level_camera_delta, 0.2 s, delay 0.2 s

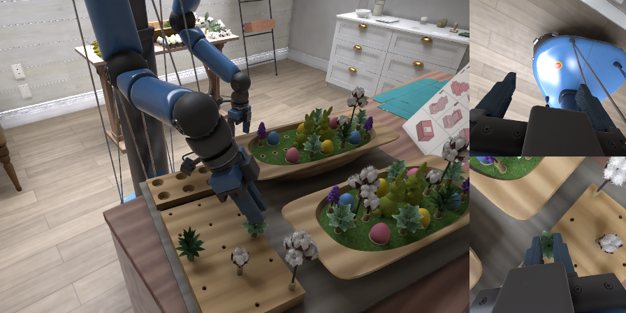R 50 431 444, 49 87 -11, -22 0 -98, 20. L 30 657 1114, 0 100 0, -59 0 -81, 94. Base. Camera 1339, 1 57 82, 100 -2 0

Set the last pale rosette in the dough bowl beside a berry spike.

R500500500500500500495 L500500500 B500500500
